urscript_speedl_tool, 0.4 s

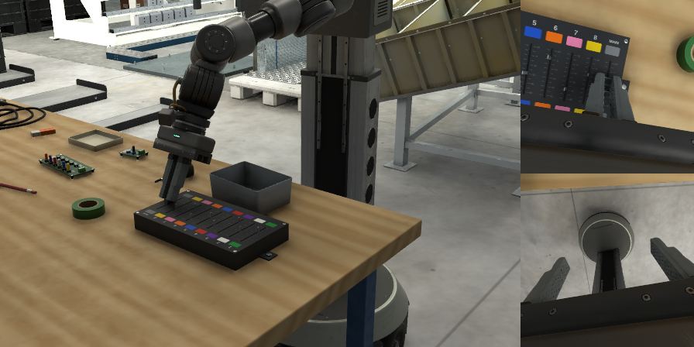R -99 190 1548, 0 100 0, -87 0 50, 110. L -179 481 1132, -31 88 -36, -76 0 65, 9. Camera 533, -1 36 93, 100 2 0

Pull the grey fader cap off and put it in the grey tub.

speedl(in_tool([0.000, 0.000, 0.000, 0.00, 0.00, 0.00]), a=5) # right
rq_move(0) # right
speedl(in_tool([0.017, 0.000, -0.033, 0.00, 0.00, 0.00]), a=5) # left
rq_move(255) # left
